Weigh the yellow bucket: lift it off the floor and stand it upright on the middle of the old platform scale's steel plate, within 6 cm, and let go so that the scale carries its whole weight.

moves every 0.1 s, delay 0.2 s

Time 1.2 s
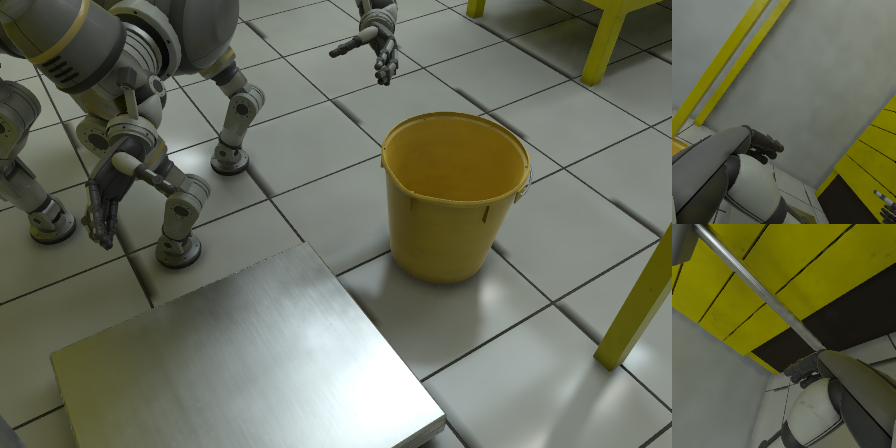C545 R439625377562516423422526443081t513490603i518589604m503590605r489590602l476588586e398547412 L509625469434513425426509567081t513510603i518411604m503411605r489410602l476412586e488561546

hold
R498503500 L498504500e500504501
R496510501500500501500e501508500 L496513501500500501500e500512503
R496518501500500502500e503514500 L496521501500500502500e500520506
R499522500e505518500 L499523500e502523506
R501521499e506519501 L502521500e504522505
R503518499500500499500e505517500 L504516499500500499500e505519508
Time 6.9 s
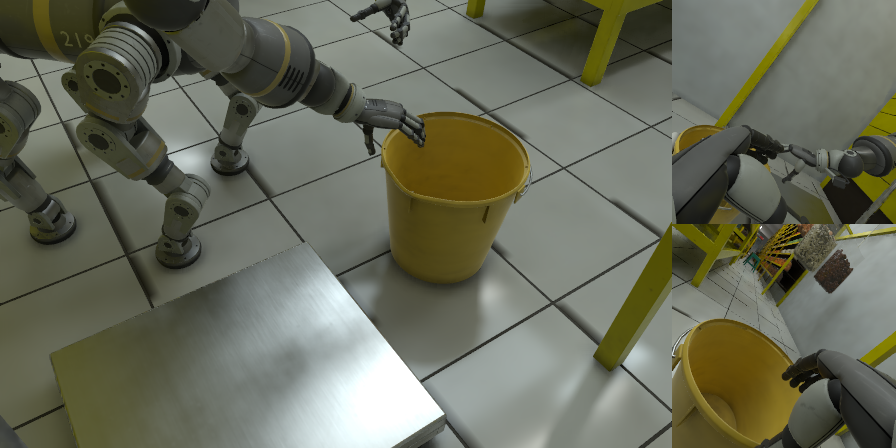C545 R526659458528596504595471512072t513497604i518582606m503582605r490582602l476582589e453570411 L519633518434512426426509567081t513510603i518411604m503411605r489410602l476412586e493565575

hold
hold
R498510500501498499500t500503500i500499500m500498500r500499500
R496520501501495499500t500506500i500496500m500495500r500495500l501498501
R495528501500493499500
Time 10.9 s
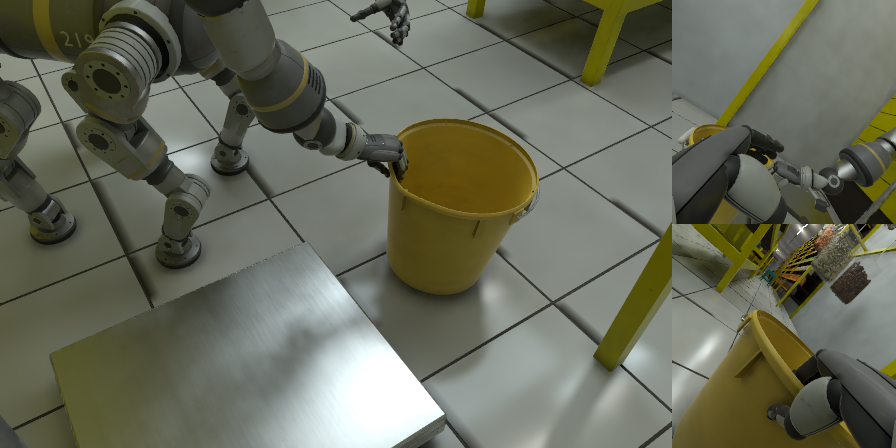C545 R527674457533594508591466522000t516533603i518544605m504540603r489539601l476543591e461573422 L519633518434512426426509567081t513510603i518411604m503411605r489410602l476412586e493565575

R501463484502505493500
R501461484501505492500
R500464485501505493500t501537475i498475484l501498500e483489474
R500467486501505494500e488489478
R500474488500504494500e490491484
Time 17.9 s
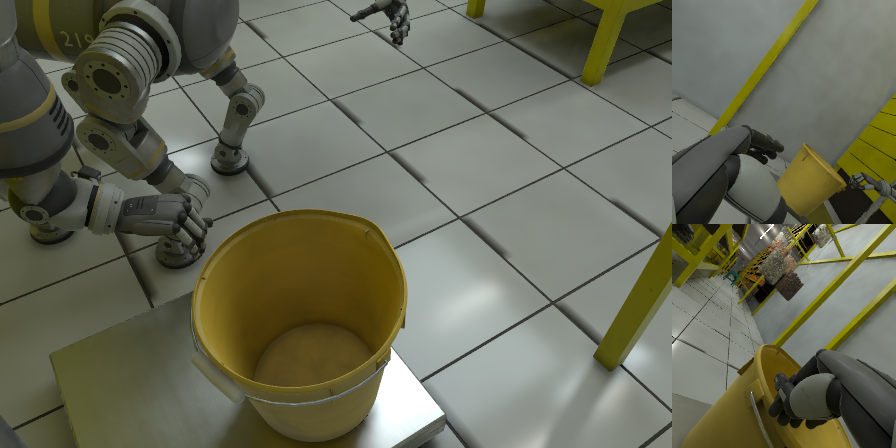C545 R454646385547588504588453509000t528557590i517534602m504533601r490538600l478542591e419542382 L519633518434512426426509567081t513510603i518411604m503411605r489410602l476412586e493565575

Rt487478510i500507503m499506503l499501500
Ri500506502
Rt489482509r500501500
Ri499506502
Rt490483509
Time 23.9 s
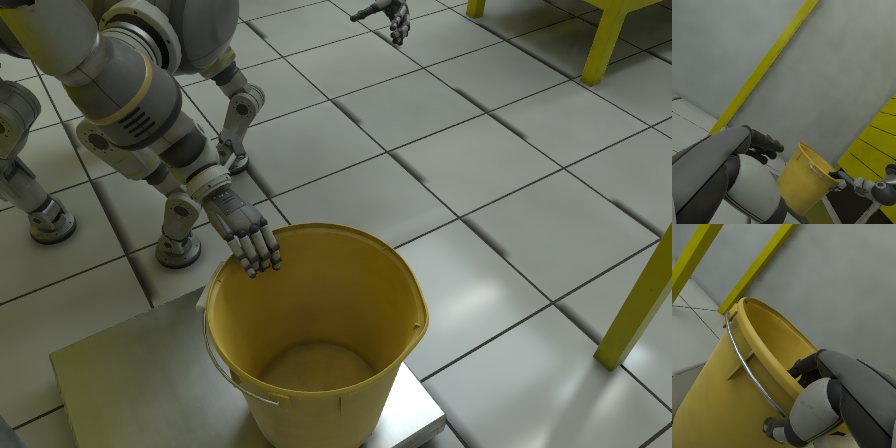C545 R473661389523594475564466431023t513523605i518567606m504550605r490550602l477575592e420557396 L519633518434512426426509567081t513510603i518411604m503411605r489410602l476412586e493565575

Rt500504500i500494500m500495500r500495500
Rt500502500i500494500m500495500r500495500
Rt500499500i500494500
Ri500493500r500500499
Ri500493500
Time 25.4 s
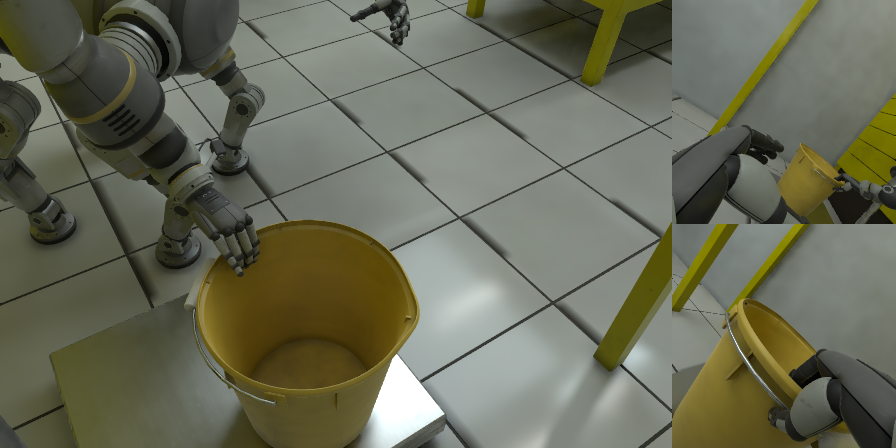C545 R466659389526594477571466438000t514532603i519544605m506541606r489545602l477572592e418553392 L519633518434512426426509567081t513510603i518411604m503411605r489410602l476412586e493565575

R471499497500490500500i499484492
R470500497500491500500t502524488
R471499497501491500500
R471499498501492500500
R473500497500493500500
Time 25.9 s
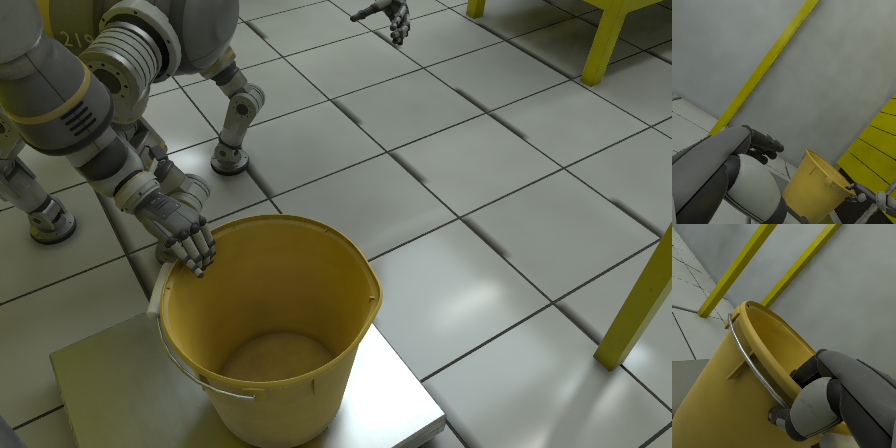C545 R450659387529594483581466453000t514532603i517543605m503541605r490544602l477571593e413550391 L519633518434512426426509567081t513510603i518411604m503411605r489410602l476412586e493565575

R474501498500493500500
R479502498500494500500
R482503499500496500500e501505505
R487503499500498500500e502505504
R492503498500498500500e500504504
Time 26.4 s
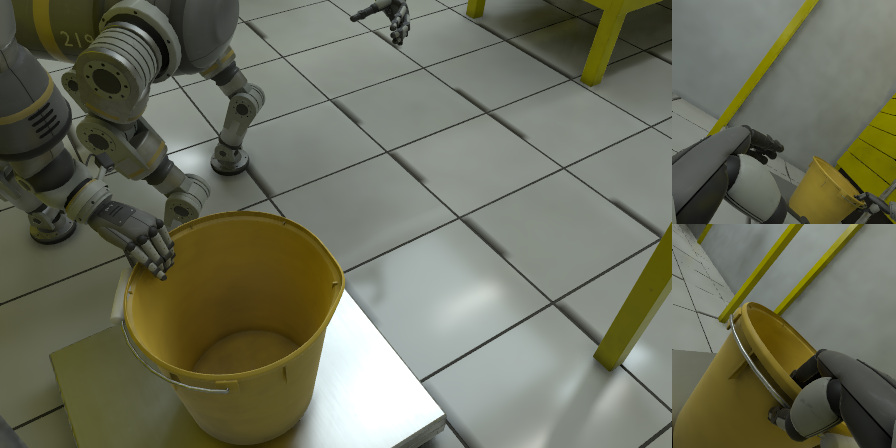C545 R437660387532594487586466463000t514532603i517543605m503541605r490544602l477571593e412551393 L519633518434512426426509567081t513510603i518411604m503411605r489410602l476412586e493565575

Rt501523489r501495497
R498501500500500501500
hold
hold
R500502500t500515493i500489495m501492495r500497499l500501500
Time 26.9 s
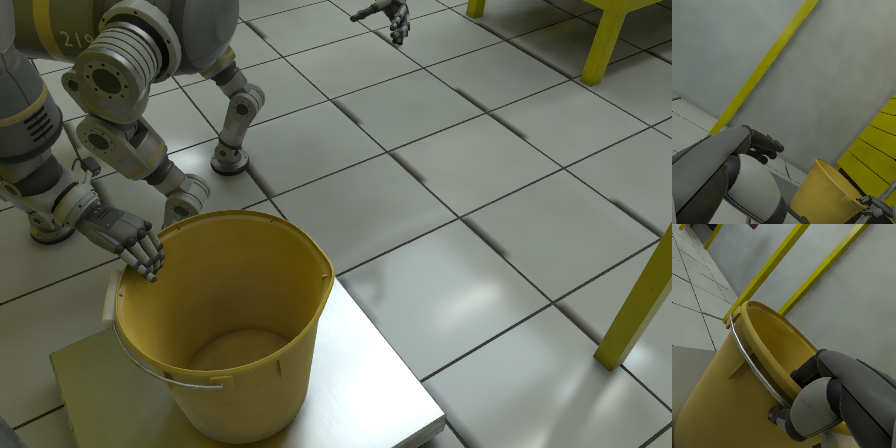C545 R435660386532594487587466465000t514532603i517543605m503541605r490544601l477572593e411551394 L519633518434512426426509567081t513510603i518411604m503411605r489410602l476412586e493565575

Rt500504499i500497499m500498499r500499500
Rt500499500i500501500m500501500r500501500
hold
Ri499501500m500501500r500501500l500501500
Rt500499500l500501500
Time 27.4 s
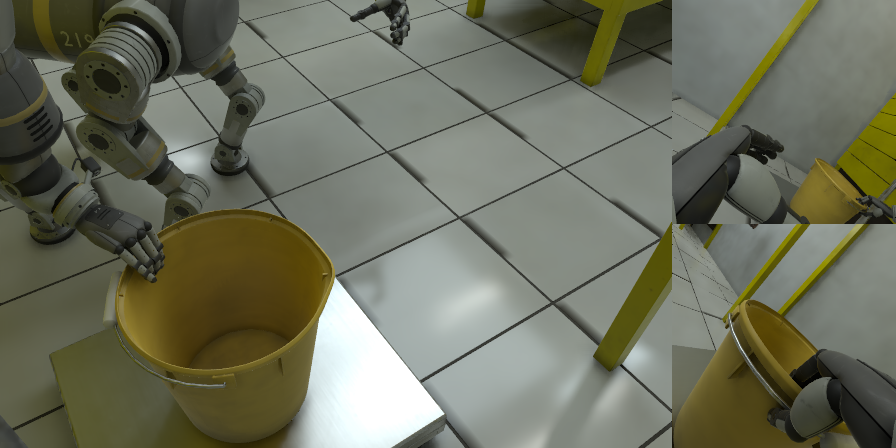C545 R435660386532594487587466465001t514530603i517545605m503543606r490546602l477572592e411551394 L519633518434512426426509567081t513510603i518411604m503411605r489410602l476412586e493565575

Rt500497500i499503500m500503500r500503500l500504499
Rt499491501i500509500m500511500r500509500l500507497
Rt499486501i501513500m500518499r500514500l500510496
Rt499484500i501513500m500516499r500510500l500509496
Rt500487500i501512500m500513499r500511500
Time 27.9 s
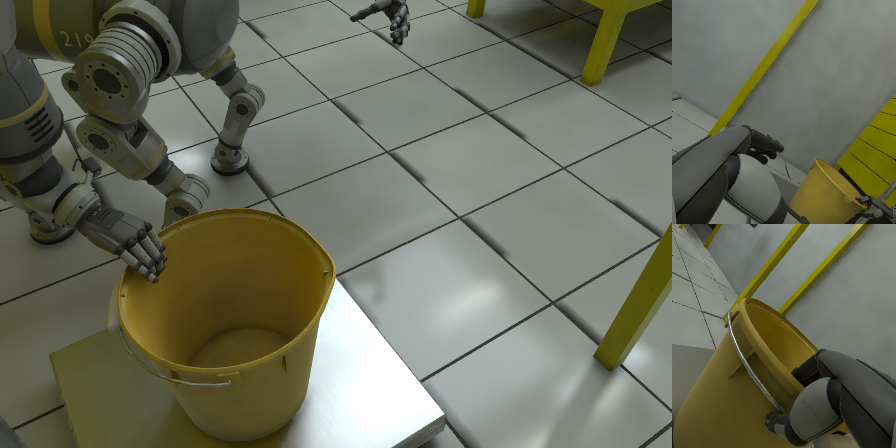C545 R435661386532594487587466465019t513522604i516553605m503553606r490554602l477578591e412552394 L519633518434512426426509567081t513510603i518411604m503411605r489410602l476412586e493565575

Rt500489500i501511500m500510500r499511500l500506497
Rt500490500i500511500m500510500r499513500
Rt500490500i500511500m500511500r500512500
Rt500489500i500511500m500511500r500511500
Rt500489500i500511500m500511500r500511500
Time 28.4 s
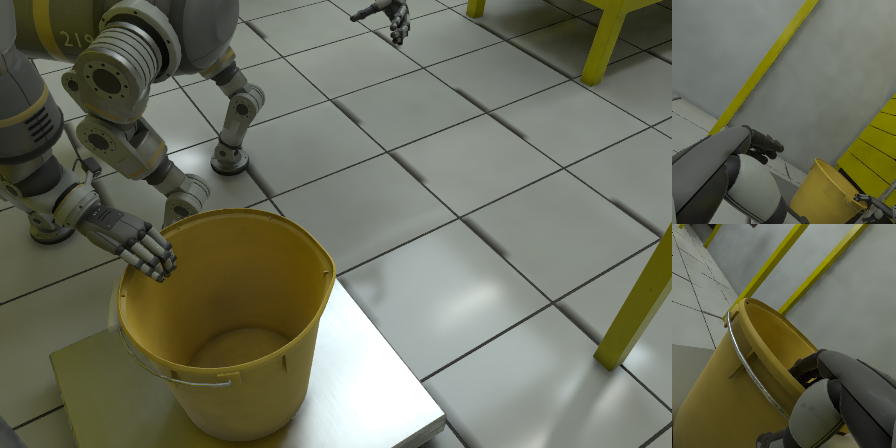C545 R435661386532594487587466465055t512504604i517572605m503572605r489572602l477587586e412552394 L519633518434512426426509567081t513510603i518411604m503411605r489410602l476412586e493565575

Rt500490499i500509500m500510500r500509500
Rt500495500i500506500r500506500
Rt500499500i500503500r500503500
Rt500502501
hold
R498500501
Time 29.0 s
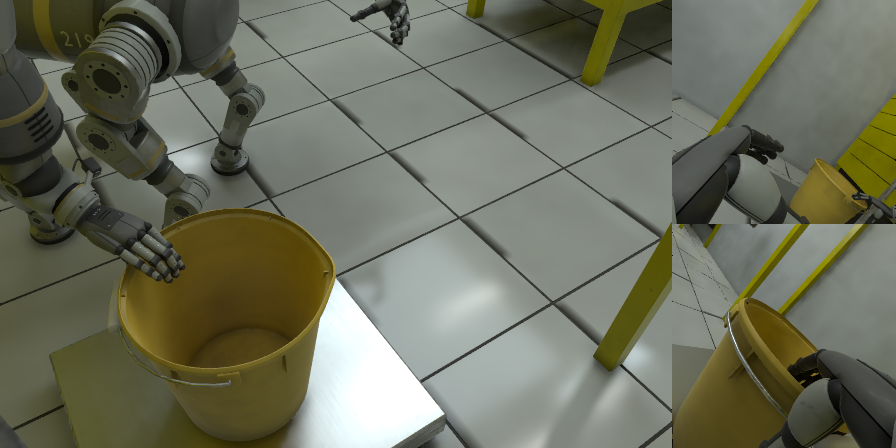C545 R435661386532594487587466465081t512492604i518585605m503585605r489585602l477587586e412552394 L519633518434512426426509567081t513510603i518411604m503411605r489410602l476412586e493565575

R497500501
R496500501
R496500501
R496500502
R497500502
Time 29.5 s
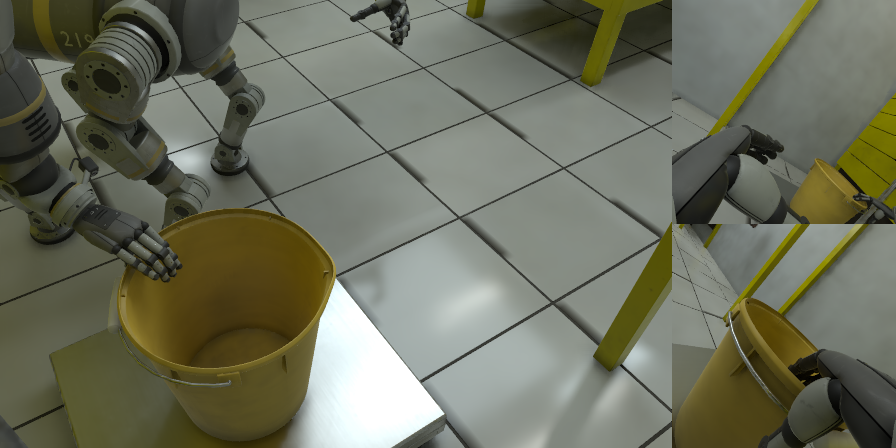C545 R433661387532594487587466465079t512493604i518585605m503585605r489585602l477587586e411552394 L519633518434512426426509567081t513510603i518411604m503411605r489410602l476412586e493565575

R497500502
R497498501
R497492501
R498485501
R497476503
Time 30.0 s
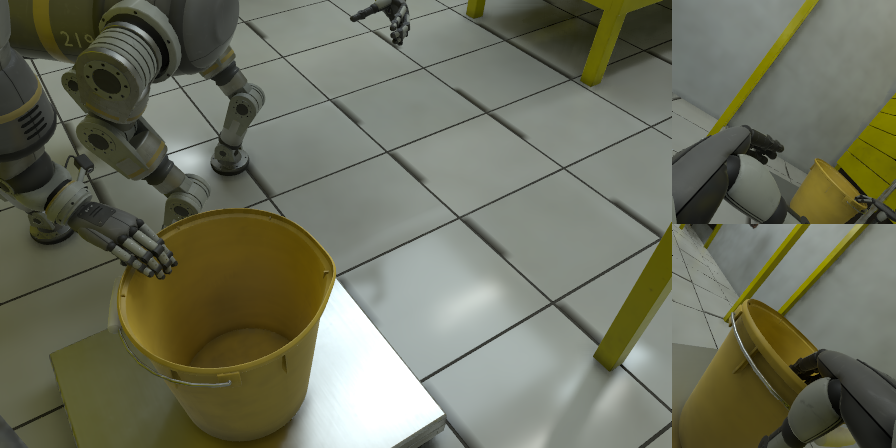C545 R432659387531594487587466465079t512493604i518585605m503585605r489585602l477587586e410550394 L519633518434512426426509567081t513510603i518411604m503411605r489410602l476412586e493565575

R495469505500500499500
R491465510499500496500
R489464513497500494500
R488468515497500493500e494487494
R488475515498500494500
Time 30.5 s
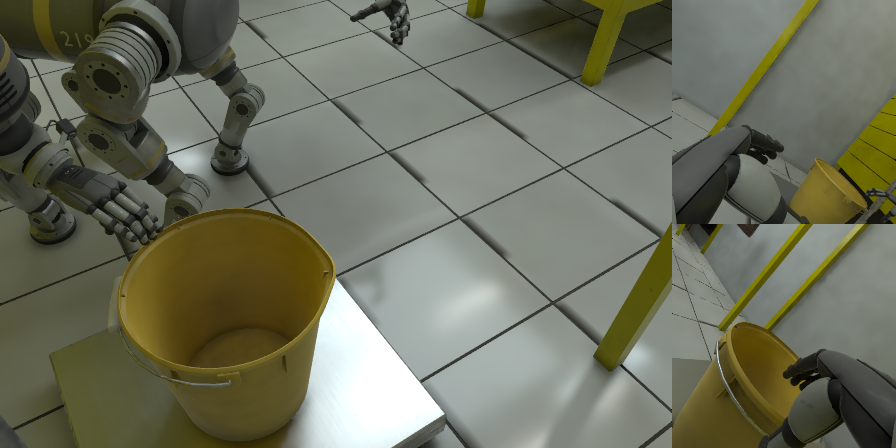C545 R428642392536592485585461465079t512493604i518585605m503585605r489585602l477587586e405537385 L519633518434512426426509567081t513510603i518411604m503411605r489410602l476412586e493565575

R490483512499500496500
R493489509499500497500
hold
R499499501
hold
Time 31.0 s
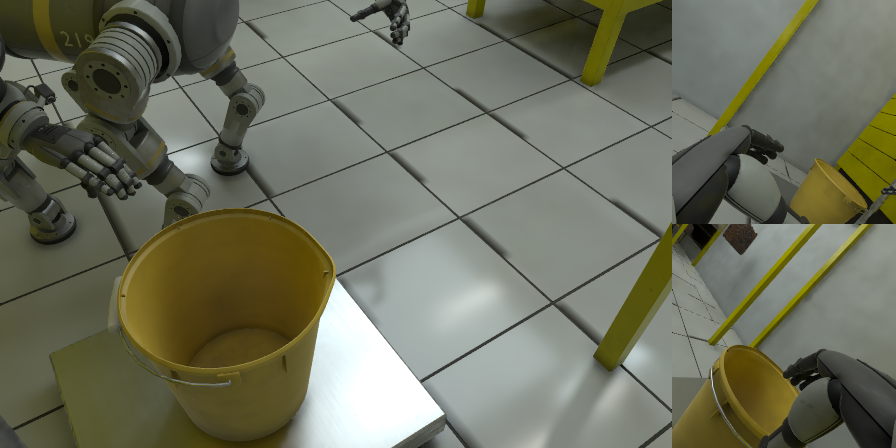C545 R424633397542589483582455466079t512493604i518585605m503585605r489585602l477587586e403535385 L519633518434512426426509567081t513510603i518411604m503411605r489410602l476412586e493565575

hold
hold
Rl500499500
Rl500499501
Rl500499501
Rl500498501
Rl500498501
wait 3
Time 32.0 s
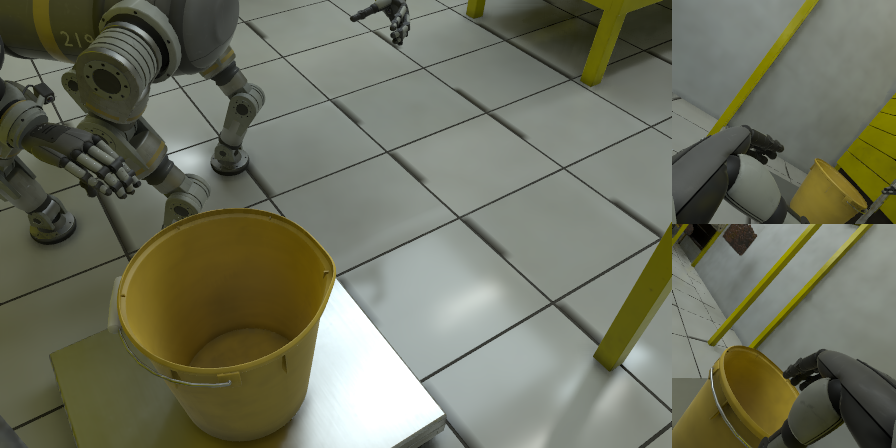C545 R424633397542589483582454466079t512493604i518585605m503585605r489585602l477583588e403535385 L519633518434512426426509567081t513510603i518411604m503411605r489410602l476412586e493565575

hold
hold
hold
hold
hold
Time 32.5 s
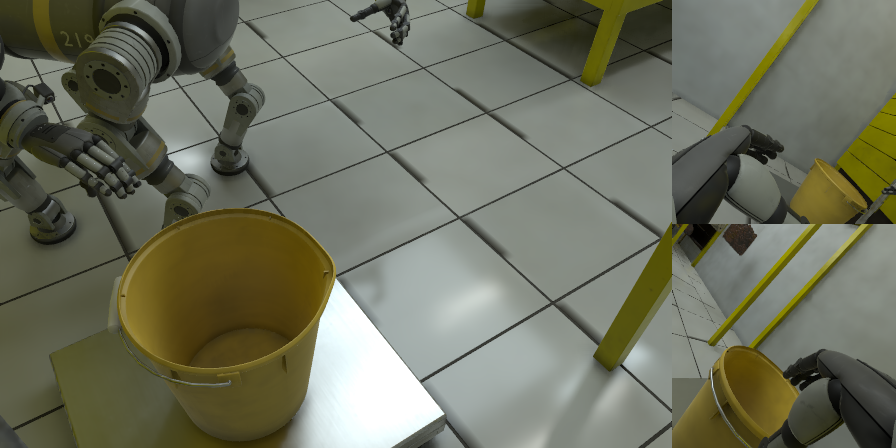C545 R424633397542589483582454466079t512493604i518585605m503585605r489585602l477583589e403535385 L519633518434512426426509567081t513510603i518411604m503411605r489410602l476412586e493565575

done
